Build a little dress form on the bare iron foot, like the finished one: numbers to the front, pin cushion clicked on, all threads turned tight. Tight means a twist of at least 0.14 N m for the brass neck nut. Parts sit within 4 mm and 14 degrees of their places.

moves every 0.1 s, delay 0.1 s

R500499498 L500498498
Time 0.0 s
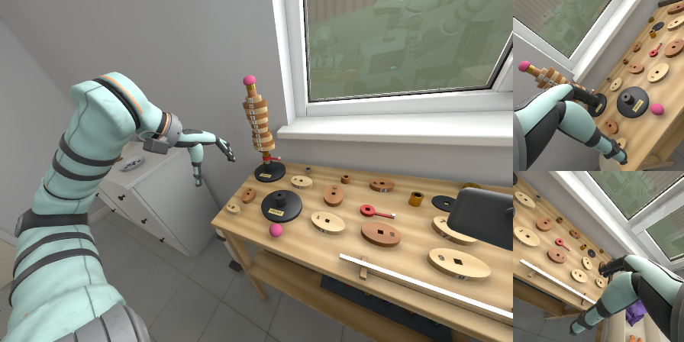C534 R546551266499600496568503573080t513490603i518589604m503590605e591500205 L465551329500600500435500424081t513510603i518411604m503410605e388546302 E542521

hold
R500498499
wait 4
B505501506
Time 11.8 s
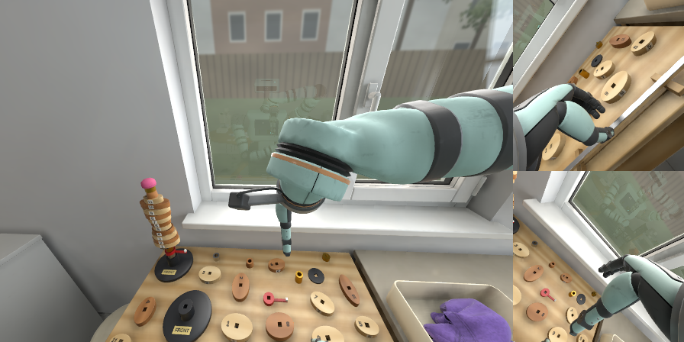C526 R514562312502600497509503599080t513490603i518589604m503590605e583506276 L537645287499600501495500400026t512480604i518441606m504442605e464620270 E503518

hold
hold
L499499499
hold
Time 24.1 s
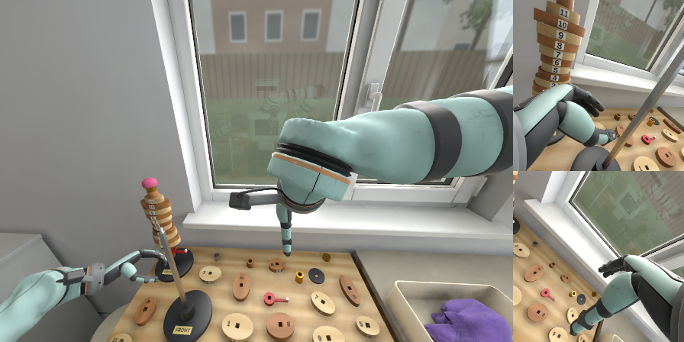C526 R514562312502600497509503599080t513490603i518589604m503590605e584506276 L434610325588548495495499400034t513484604i518437605m504437605e376601232 E503518

L499490504502500528500e486458520
L500489503502501528500e490460520
L501488502501501529500e493461522
L501487501501500529500
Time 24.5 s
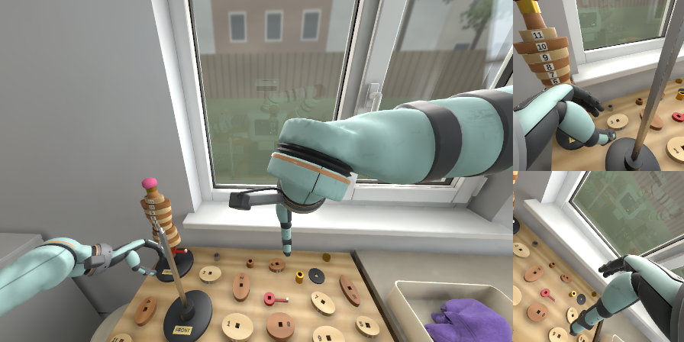C526 R514562312502600497509503600080t513490603i518589604m503590605e584506276 L433607327559581497495499400034t513484604i518437605m504437605e369582240 E503518

L501486501502500527500
L500488500502500522500
L500491499501500516500
L500494499500500509500
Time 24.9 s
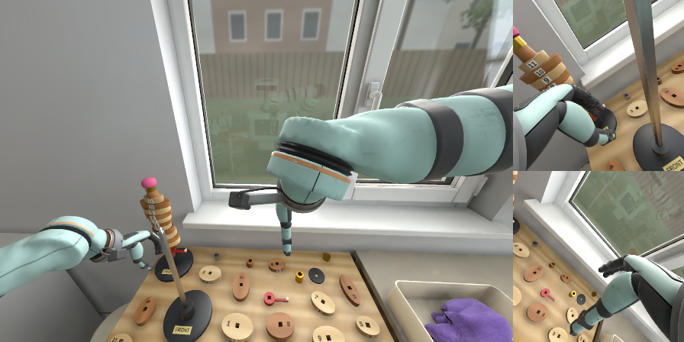C526 R514562312502600497509503599080t513490603i518589604m503590605e584506276 L431603328525597499495500400034t513484604i518437605m504437605e368568249 E503518

hold
hold
hold
B500503500
B501512500
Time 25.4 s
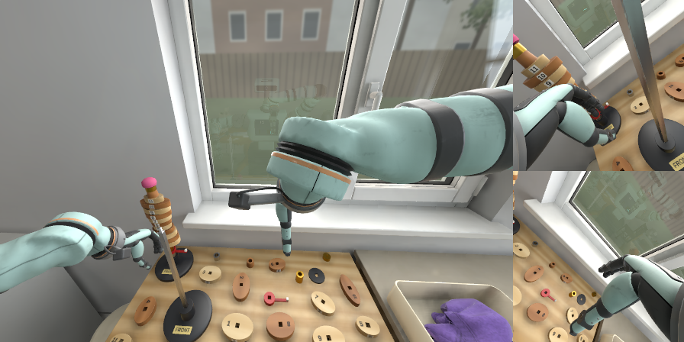C526 R514562312502600497509503600080t513490603i518589604m503590605e584506276 L431603328521598499495500400034t513484604i518437605m504437605e369566252 E503518

B501525500
B500538500
B500548499
B501555499
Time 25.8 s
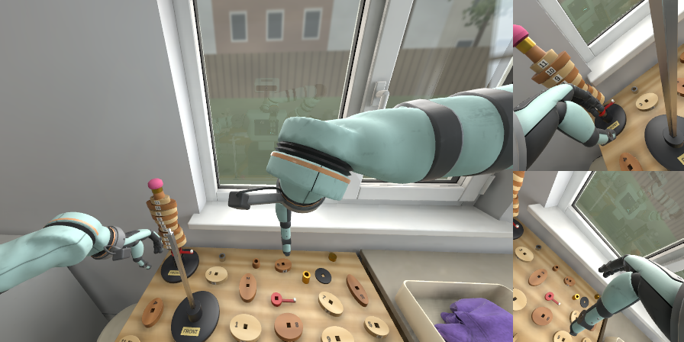C526 R513562312501600497509503600080t513490603i518589604m503590605e581506276 L430602328520598499495500400034t513484604i518437605m504437605e366566251 E503518

B501560500
B501562500
B501560500
B501555500
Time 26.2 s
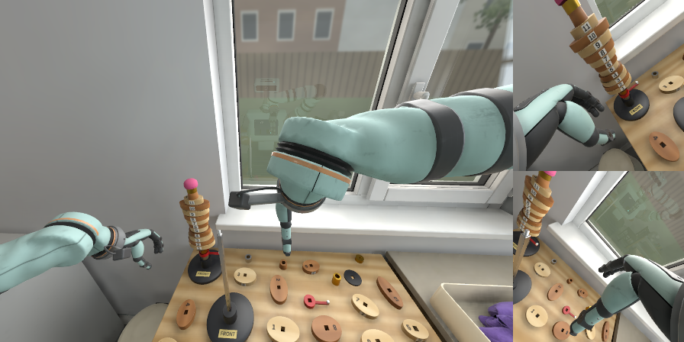C526 R514562312502600497509503600080t513490603i518589604m503590605e584506276 L431603328521598499495500400034t513484604i518437605m504437605e369566252 E503518

B500548500
B500539499
B501527499
L505497499 B501513500
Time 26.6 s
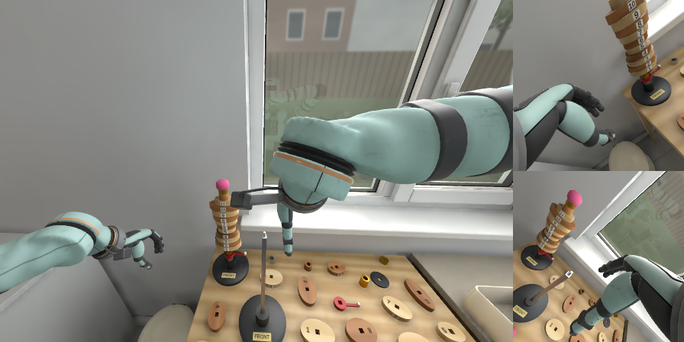C526 R515562312502600497509503599080t513490603i518589604m503590605e587506275 L432603328521598499495500400034t513484604i518437605m504437605e371566252 E503518

hold
hold
hold
hold
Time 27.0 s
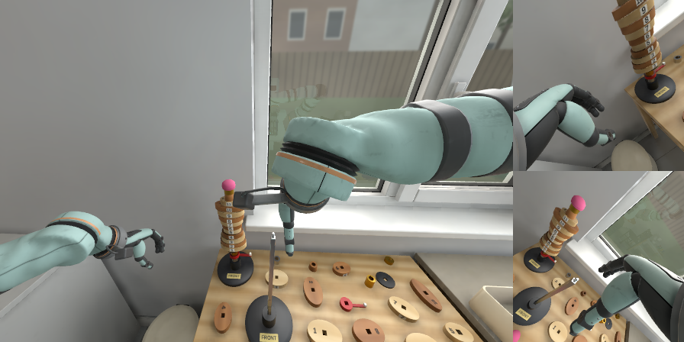C526 R515562312501600497509503599080t513490603i518589604m503590605e585506275 L432602328521598499495500400034t513484604i518437605m504437605e369566252 E503518

hold
hold
hold
hold
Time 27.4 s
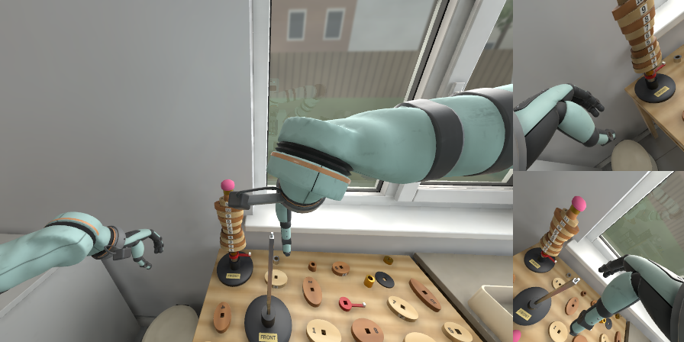C526 R514562312502600497509503600080t513490603i518589604m503590605e585506276 L431603328521598499495500400034t513484604i518437605m504437605e370566252 E503518

hold
hold
R499499498
R497501496498500503500
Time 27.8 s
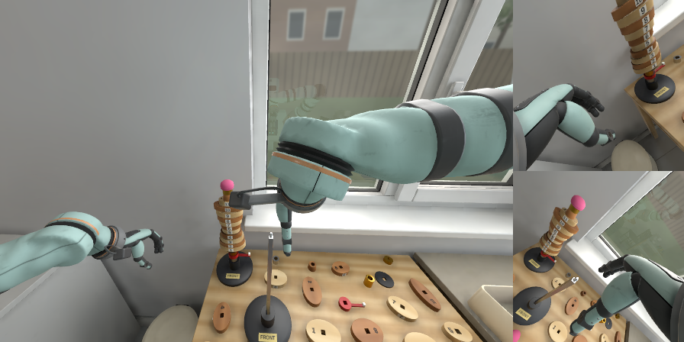C526 R514562312502600497509503600080t513490603i518589604m503590605e584506276 L431602328521598499495500400034t513484604i518437605m504437605e369566252 E503518

R494504492494501507500
R490507488491502511500e504509506
R484508483487503516500e505511507
R479507478482504521500e508516509
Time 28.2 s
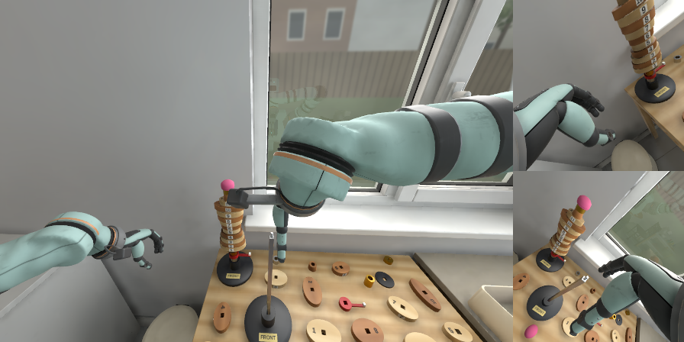C526 R510564309492599489510512599080t513490603i518589604m503590605e585509277 L431603328521598499495500400034t513484604i518437605m504437605e369566252 E503518

R475504473478506525500e510521510
R472499470473509528500e512525511
R470493466467512531500m502496501e513531513
R469481467461515534500m503495501e516534512
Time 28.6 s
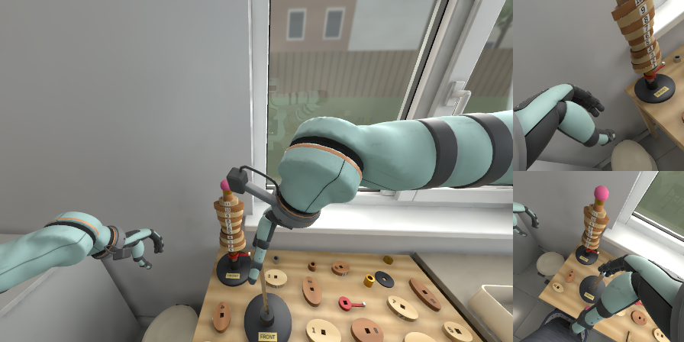C526 R498565297457582462509546589080t513490603i520590604m501593604e589516281 L431602328521598499495500400034t513484604i518437605m504437605e369566252 E503518

R472467471456518536500e518538510
R479454479450521537500m501494502e520539506
R489444491443523536500m500499501e520543504
R501438508438523535500e522546501
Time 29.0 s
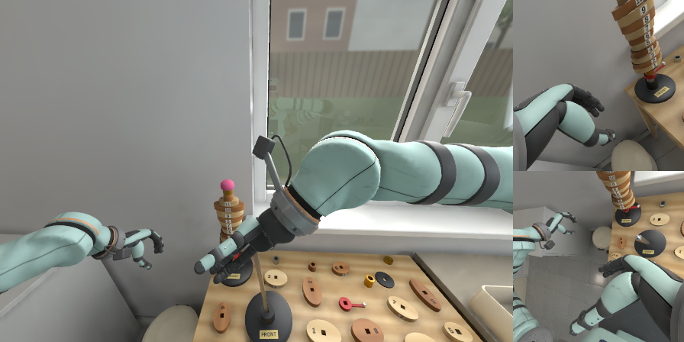C526 R485550285416515448491590542080t513490603i518590604m504589605e597530285 L431602328521598499495500400034t513484604i518437605m504437605e369566251 E503518

R515438525433523535500m499501500e521547497
R529443542428523534500e524547492
R543454556425521534500e522545488
R555470566424519534500
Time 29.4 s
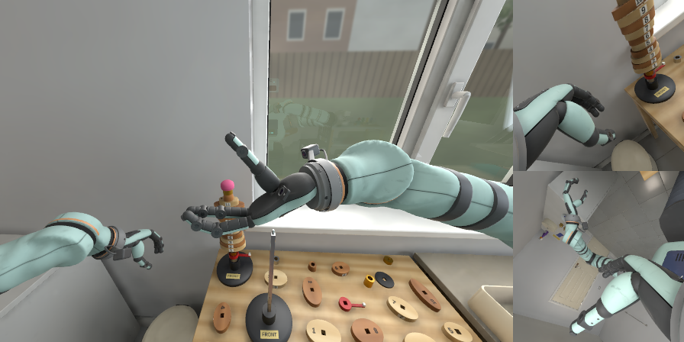C526 R490522297418443507445574462080t513489603i518589604m503589606e606548283 L431603328521598499495500400034t513484604i518437605m504437605e369566252 E503518

R564488570425519535500
R570508569426519535500
R574526562428519535500
R574540550432521534500e516523478
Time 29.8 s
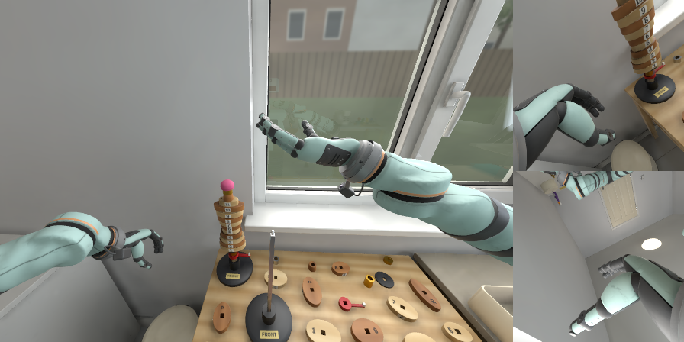C526 R517517330460468586416476452080t513489603i518589604m503589606e616563275 L431603328521598499495500400034t513484604i518437605m504437605e369566252 E503518

R569550535437522532500e514520479
R563556519441522529500e513514479
R557556503447522526500e510510480
R550554490451522522500e511507480
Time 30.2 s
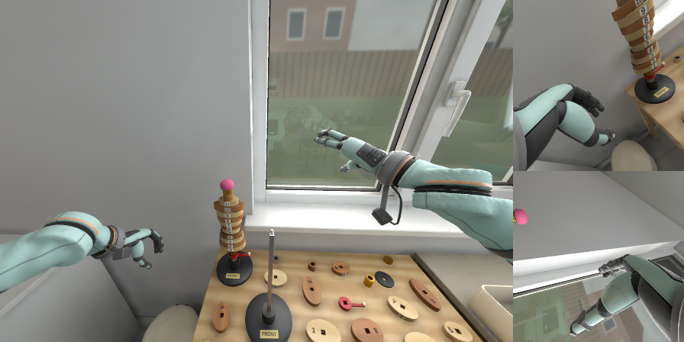C526 R548540347485547587439426529080t513489603i518589604m503589606e622570264 L431602328521598499495500400034t513484604i518437605m504437605e369566252 E503518

R543549481456521519500e509504483
R537543475461519515500e508502484
R531536472466517511500e507500485
R526528471470515508500e506499487
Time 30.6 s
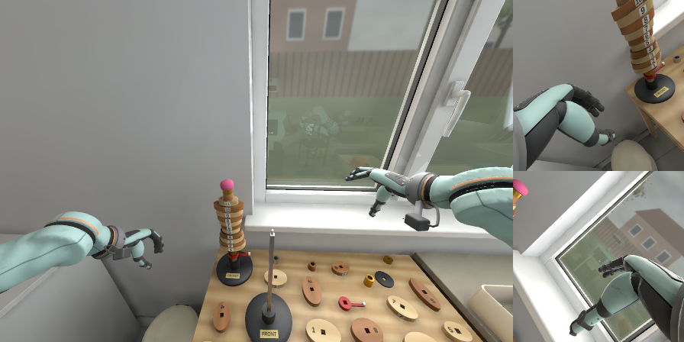C526 R567564339484588544477453585080t513489603i518589604m503589606e627573255 L431602328521598499495500400034t513484604i518437605m504437605e369566252 E503518

R522522472475513506500e504499490
R518517475480511504500e504499491
R514512479484509502500e503498493
R510507484488506501500e502498496
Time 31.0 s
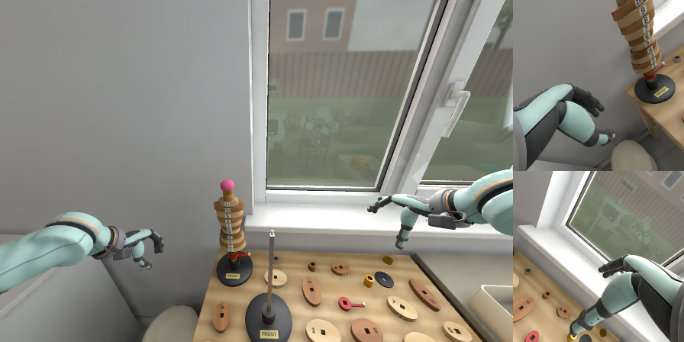C526 R577575326480597512499487599080t513489603i518589604m503589606e629573250 L431602328521598499495500400034t513484604i518437605m504437605e369566252 E503518

R507504489492504500500e501498498
R503502494496502500500
hold
hold
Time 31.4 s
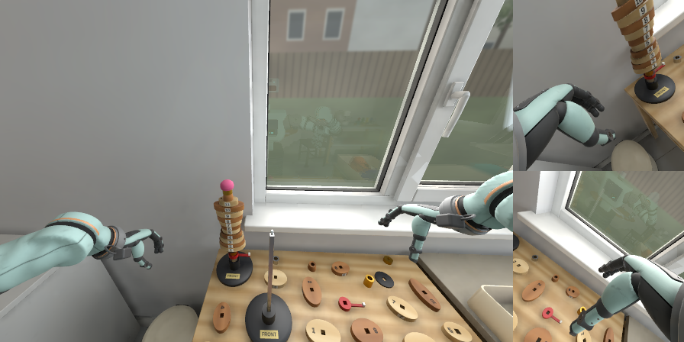C526 R580578321479598501505500600080t513489603i518589604m503589606e630572248 L431603328521598499495500400034t513484604i518437605m504437605e369566252 E503518

hold
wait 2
R500497498
hold
R500498498
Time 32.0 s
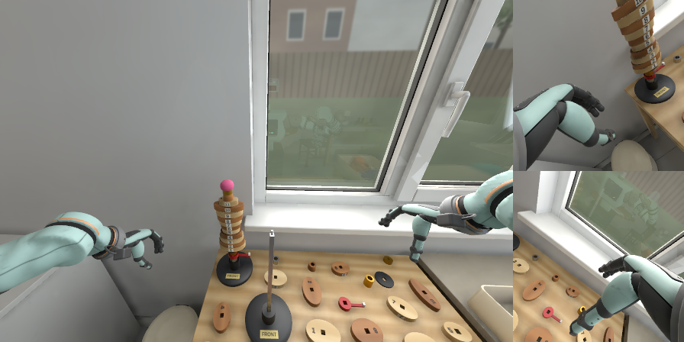C526 R580578321479598501505500600080t513489603i518589604m503589606e630572248 L431603328521598499495500400034t513484604i518437605m504437605e369566252 E503518

hold
hold
R490509505t500501501i500498501m500499500
R478521511500500501500t500507501i500493501m500493499
R469530516500500502500t500512501i500488501m500489499e484528524
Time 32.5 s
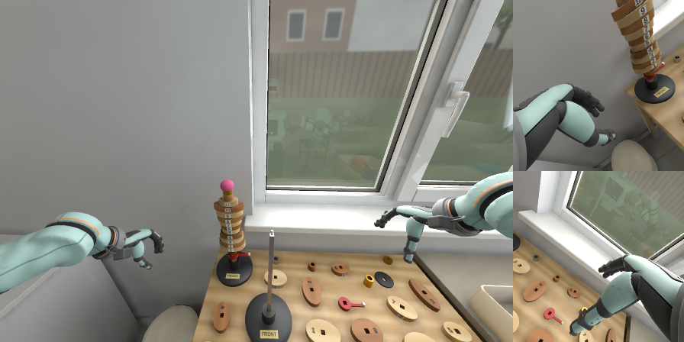C526 R577581323479598501506500600080t513490603i518588605m503588606e629573249 L431602329521598499495500400034t513484604i518437605m504437605e369566252 E503518

R465535518501500504500t500512501i500488500m500489500e478536525
R463537517501500505500i500489500m500487501e476538521
R462538515501500506500t500506499i500489500m500488500e473537517
R462539514501500506500t500504498i500495500m500495500e471538512
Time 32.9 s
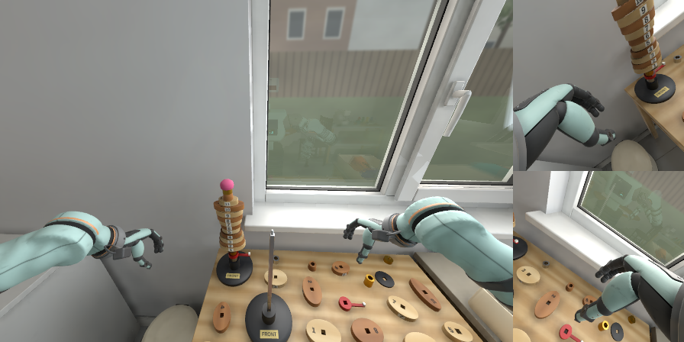C526 R561597330473596501505500600057t513503606i518573605m503574606e621586259 L431602328521598499495500400034t513484604i518437605m504437605e369566251 E503518

R463539513501500506500t500508499i500496500m500495500e469538509
R463540513501500507500t500503500i500497500m500497500
R463542515501500507500t500513500i500488499m500492499
R465541517501500507500t500503500i500499500m500499500
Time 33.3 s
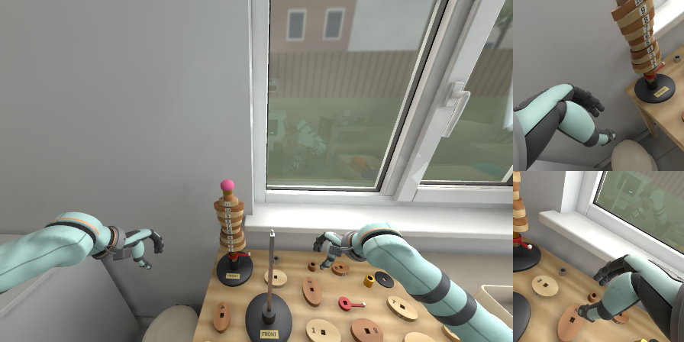C526 R544615337464593501505500600045t513509605i518567605m503567605e608602263 L431602328521598499495500400034t513484604i518437605m504437605e369566252 E503518

R466541519501500507500t500509499i500496499m500498499
R469540523501500507500t500498500i500505500m500503500
R472538528501500506500t500497500
R475536533501501506500
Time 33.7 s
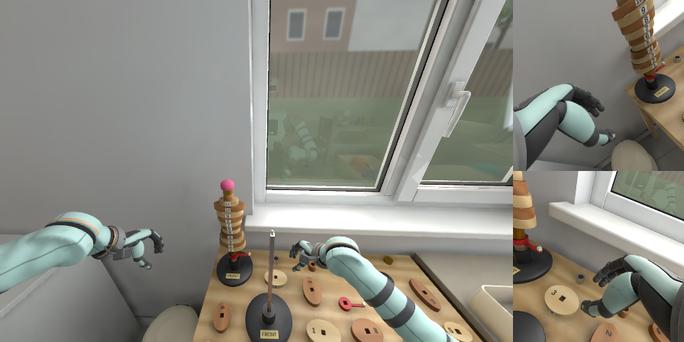C526 R529633347455589501504501600036t513515604i518564605m503565605e594613265 L431602328521598499495500400034t513484604i518437605m504437605e369566252 E503518

R478534535501501505500
R485526530501501504500
R491518523
R497508512
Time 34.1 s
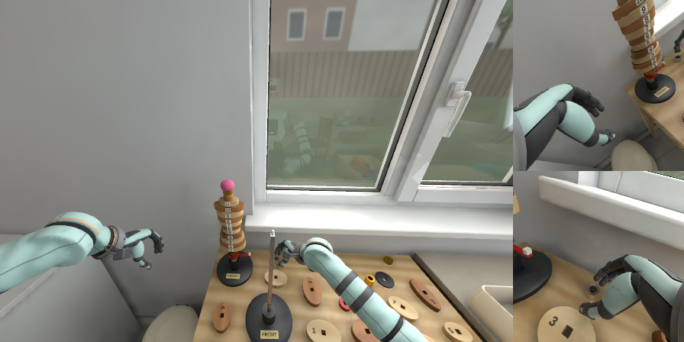C526 R520647360449586501504501600041t513512604i518566605m503567605e581614272 L431603328521598499495500400034t513484604i518437605m504437605e369566251 E503518

R501501503501500501500
hold
hold
hold
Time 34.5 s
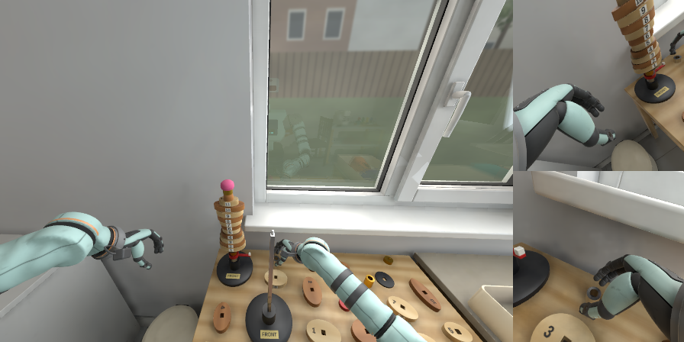C526 R519648363449586502504500600041t513512604i518566605m503567605e578613274 L431602328521598499495500400034t513484604i518437605m504437605e369566252 E503518

hold
R501499500
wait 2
R502498499
hold
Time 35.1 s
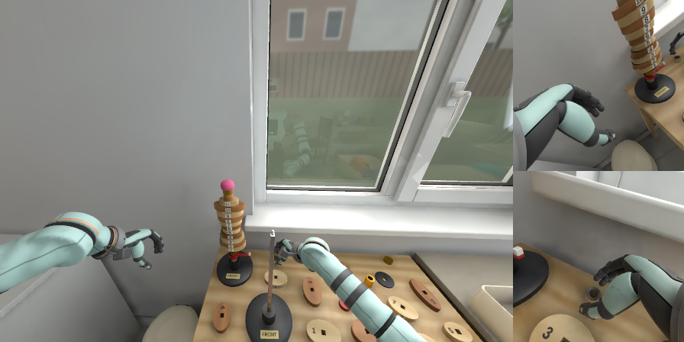C526 R519648363449586502504500600041t513512604i518566605m503567605e578613274 L431602328521598499495500400034t513484604i518437605m504437605e369566252 E503518

hold
R500503501500501500500t500501500i500499500m500499500
R501508503t500503500i500497500m500498500
R501509503t500504500i500498500m500499500
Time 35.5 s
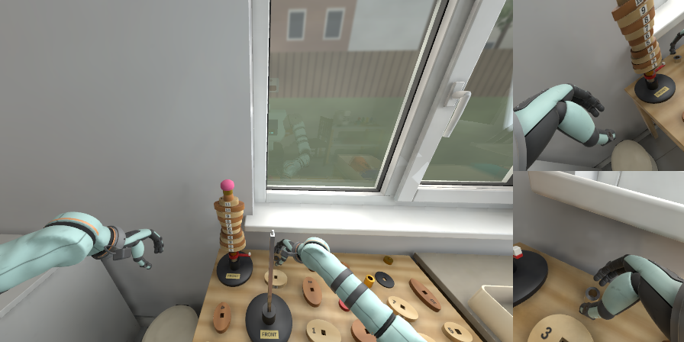C526 R519649363449586502505500600041t513512604i518566605m503567605e578613274 L431602328521598499495500400034t513484604i518437605m504437605e369566252 E503518

R501508502t500509499i500495500m500498500
R501506501t500504500m500496500
R501503500m500495500
R501501500t500504500i500497500m500498500
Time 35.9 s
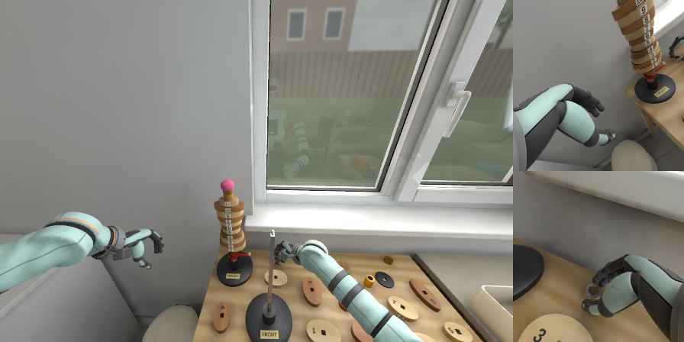C526 R520653365449586502505500600031t513519604i518562605m503564605e576613275 L431602328521598499495500400034t513484604i518437605m504437605e369566252 E503518

Rt500499500i500500501m500499500
Ri500501500m500499500
Rt500501500i500498500m500498500
Rt500504500i500494499m500496500
Ri500495500m500496500
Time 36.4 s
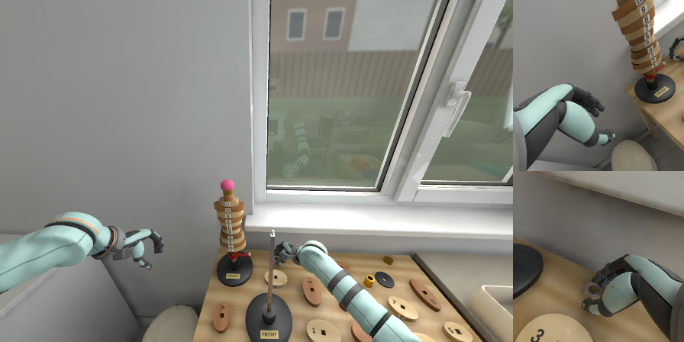C526 R520654365449586503505500600029t513519604i518560605m503561605e576613275 L431602328521598499495500400034t513484604i518437605m504437605e369566252 E503518

Rt500504500i500495500m500496500
Rt500499500i500501500m500496500
Rm500496500
Rm500495500
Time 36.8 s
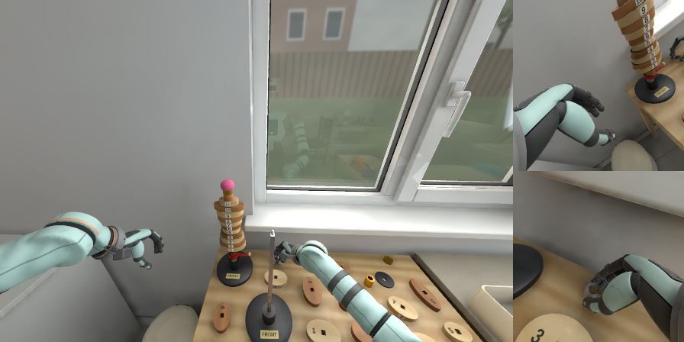C526 R520654365449586503505500600022t513521605i518556606m503556605e576613275 L431602328521598499495500400034t513484604i518437605m504437605e369566252 E503518

Rt500506499i500496499m500500499
Rt501513497i500491498m500499499
Rt501512497i500493498m500500499
Rt501511497i499493498m500498499
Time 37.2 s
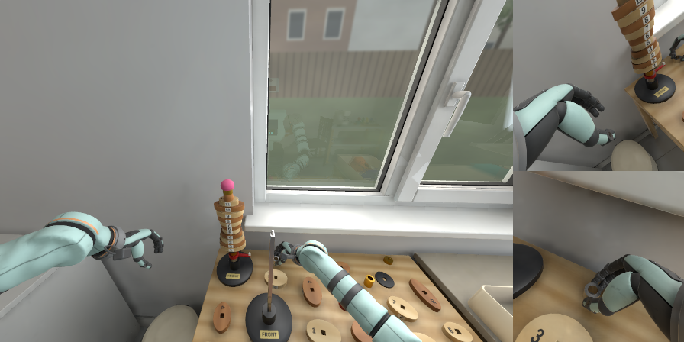C526 R520654365449586503505500600020t513522604i518556605m503555605e576613275 L431602328521598499495500400034t513484604i518437605m504437605e369566252 E503518

Rt501512497i499491498m500497499
Rt501513497i499490498m501496499
hold
hold
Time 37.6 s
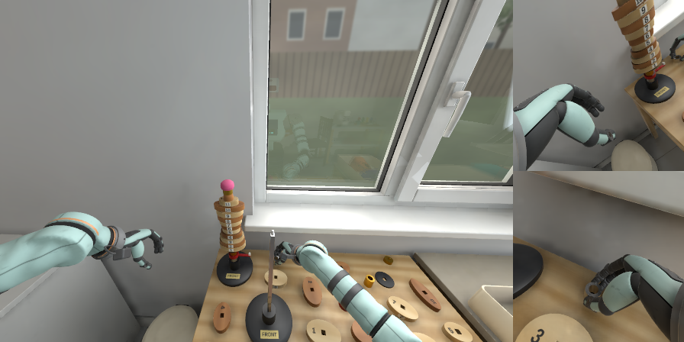C526 R520654365449586503505500600019t513523604i518556605m503555605e576613275 L431602328521598499495500400034t513484604i518437605m504437605e369566252 E503518

R500486494
R500473488
R500463478500499500500t501514496i500490497
R501457469500498500500t501516495i500488496m500495498
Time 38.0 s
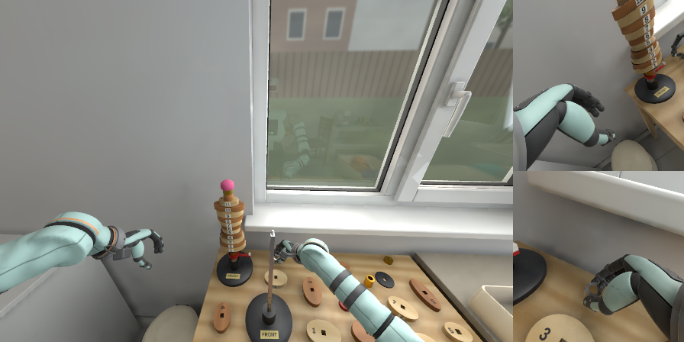C526 R519648363449586503505500600019t513523604i518556606m504555605e578614273 L431603328521598499495500400034t513484604i518437605m504437605e369566251 E503518

R502453465500497500500t502518494i499487496
R503449466500497501500t502519494m500494498
R505446471499497501500i499487496
R506443478499497500500
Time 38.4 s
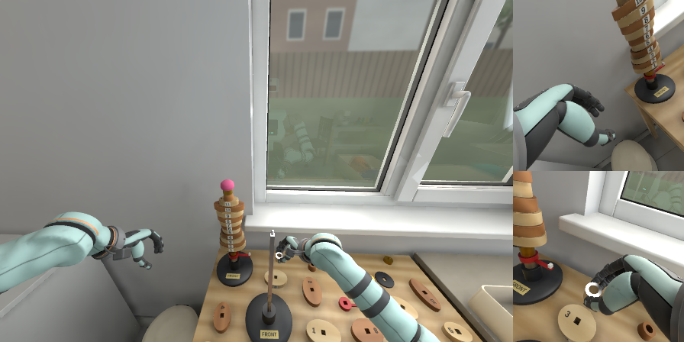C526 R520629349449586502502499600019t512523604i518555605m504555605e587614269 L431602328521598499495500400034t513484604i518437605m504437605e369566252 E503518

R503441482499496500500
R500441482499496500500
R495441480500497500500
R491441478500497500500
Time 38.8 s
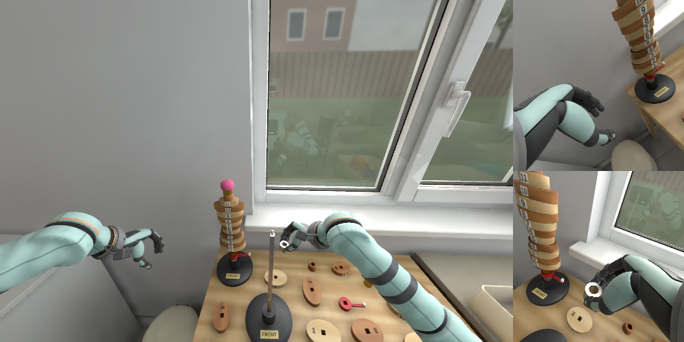C526 R521604340449586499498500600018t512523604i518555605m504554605e593604275 L431602328521598499495500400034t513484604i518437605m504437605e369566252 E503518

R488443476499497500500
R486445475499497501500
R484446474500497501500
R484448474
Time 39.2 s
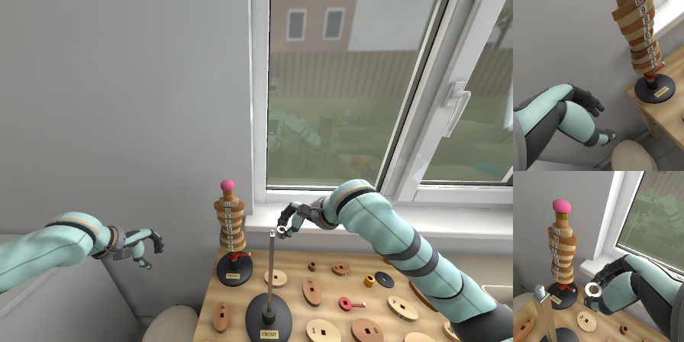C526 R516580331449586497494500600018t512523604i518555605m504554605e595587285 L431602328521598499495500400034t513484604i518437605m504437605e369566252 E503518

R487457478e493461515
R490469483499499500500
R495483490t503519494i499487495
hold
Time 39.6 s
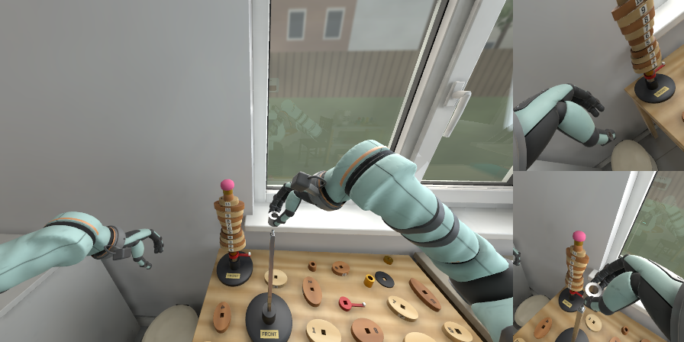C526 R509561321449586496492500600018t512523604i518555605m504554605e593568291 L431602328521598499495500400034t513484604i518437605m504437605e369566252 E503518

hold
hold
R500499494500500498500t503516495i499489496m500496498
R499501489500500495500t503513497i499491498m500497499
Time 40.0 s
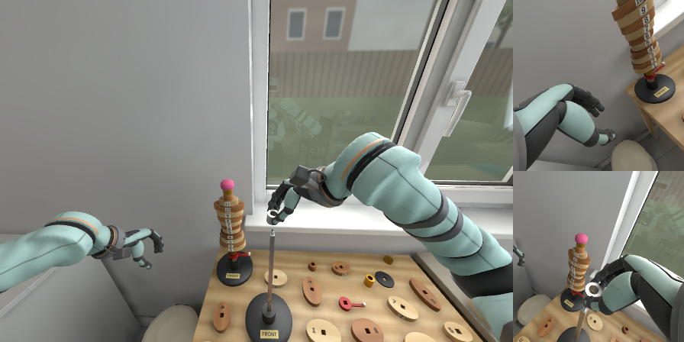C526 R509561321449586496492500600018t513523604i518555605m504554605e593568291 L431602328521598499495500400034t513484604i518437605m504437605e369566251 E503518

R500502490501499495500
R500502493501499497500
R501504495t501513496i499490497
R501505498
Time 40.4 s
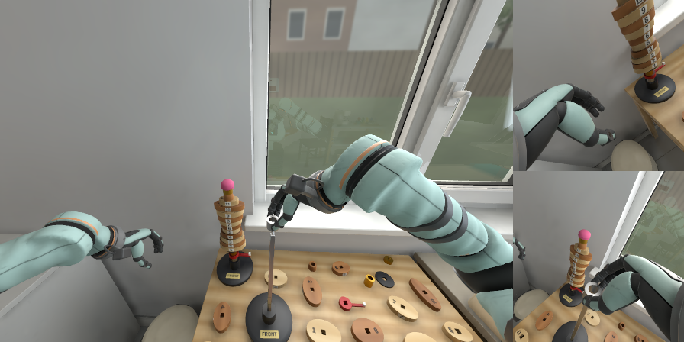C526 R509562317454589496492500600019t514523605i518556606m503554605e593565292 L431602328521598499495500400034t513484604i518437605m504437605e369566252 E503518

R501507499
R501508498
R501510498
R501510499e498514498
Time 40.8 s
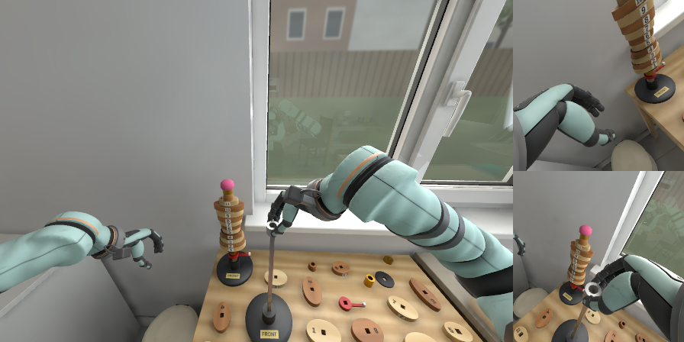C526 R509566317454589496492500600019t514523604i517555605m503554605e594567291 L431602328521598499495500400034t513484604i518437605m504437605e369566251 E503518

R501506499
Rt500513497
hold
hold
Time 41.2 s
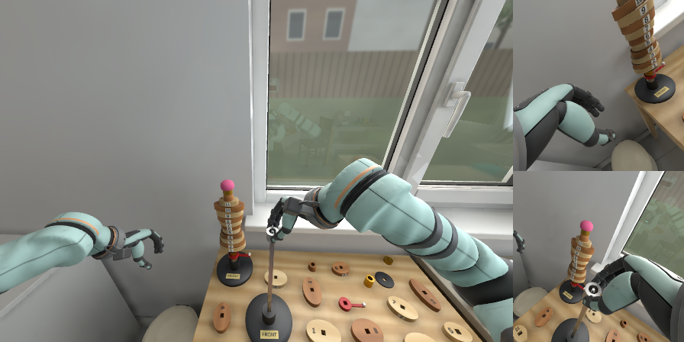C526 R509569317454589496491500600019t514523604i517555605m503554605e594571291 L431603328521598499495500400034t513484604i518437605m504437605e369566252 E503518

R501514498
R500530498
R500538499e499538490
R501542498e498542486
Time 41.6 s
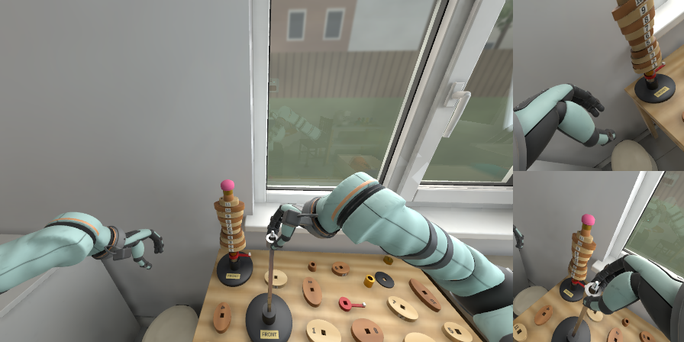C526 R509576317454589496492500600019t513523605i517555605m503554605e594577289 L431603328521598499495500400034t513484604i518437605m504437605e369566252 E503518

R501544498e499541482
R500543498e499539480
R500543497e498537478
R500544498e499535476
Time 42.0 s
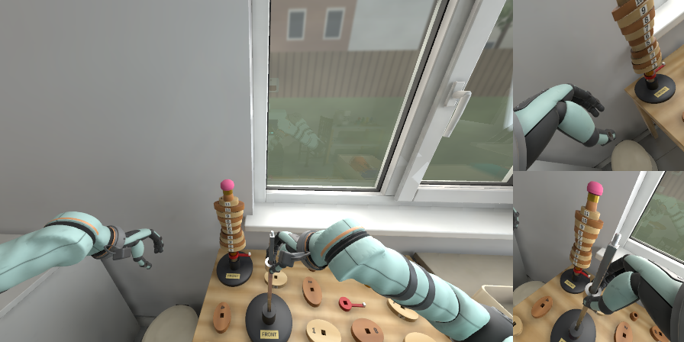C526 R509595317454589496491500600019t513523605i517555605m503554605e594595281 L431602328521598499495500400034t513484604i518437605m504437605e369566251 E503518

R500544498t501514496i500489497e499531475
R500544498t501516495i500488496m500496498e499528475
R500544497t502517494i500487495m500495498
R499543497t502518494i499486495
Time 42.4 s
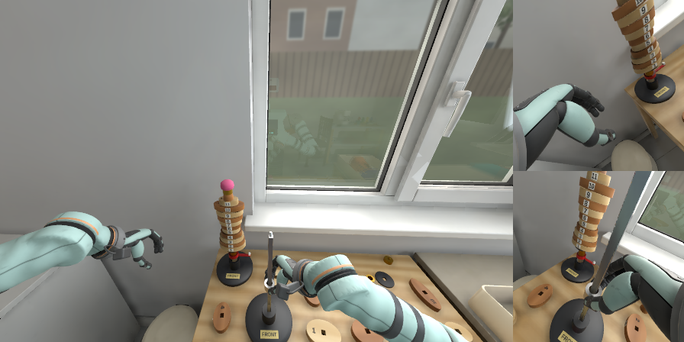C526 R508615316454589496492500600019t512524604i518555605m503555605e594609270 L431602328521598499495500400034t513484604i518437605m504437605e369566251 E503518

R499540497m501493498
R499537497t503516495
R499531497
R499524497t503512497i499489497m500494498
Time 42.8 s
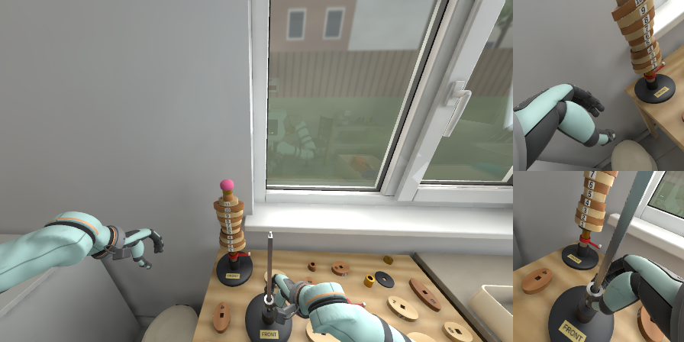C526 R508633316455589496492500600018t511525604i518556605m503556605e593617261 L431602328521598499495500400034t513484604i518437605m504437605e369566251 E503518

R499514497t501504499i500496499m500498499
Rt500499500i500501500m500501500
R498500497499500500500t500498500m500501500
Rt500497500i500501500m500501500
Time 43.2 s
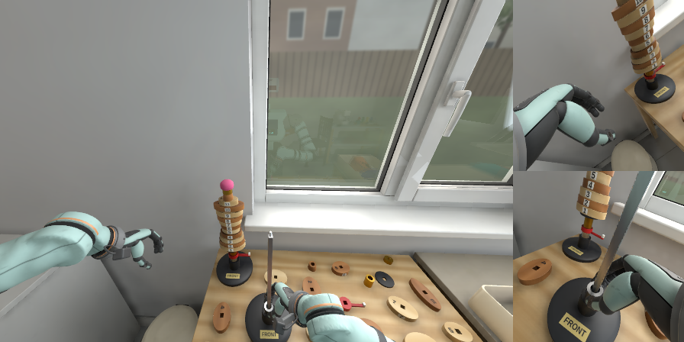C526 R508640316455589497492500600020t511525604i518558606m503558605e593619258 L431602328521598499495500400034t513484604i518437605m504437605e369566251 E503518

Rt500497500i500501500m500501500
Rt500493501i500505500m501504500
Rt501490500i499510499m501508499
Rt501491500i499507499m501508499
